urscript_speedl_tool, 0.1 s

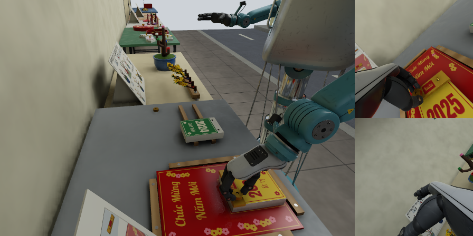R 165 120 1139, -60 -3 -80, -80 -1 60, 96, tips 15 -12 123, 21 106 124, 4 106 125. L 145 402 306, 0 100 0, 97 0 23, 16, tips 15 -32 124, 24 -62 125, 6 -64 125. Base. Camera 459, 0 54 84, 100 0 0

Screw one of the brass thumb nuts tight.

speedl(in_tool([0.000, 0.000, 0.000, 0.00, 0.00, 0.00]), a=5) # right
rq_move(0) # right
set_thumb([0.000, 0.000, 0.000]) # right
set_index([0.000, 0.000, 0.000]) # right
set_middle([0.000, 0.000, 0.000]) # right
speedl(in_tool([-0.001, 0.001, 0.005, 0.02, 0.01, 0.35]), a=5) # left
rq_move(251) # left
set_thumb([-0.008, 0.030, 0.000]) # left
set_index([0.002, -0.012, 0.000]) # left
set_middle([0.000, -0.015, 0.005]) # left
set_base([0.000, 0.000, 0.00])
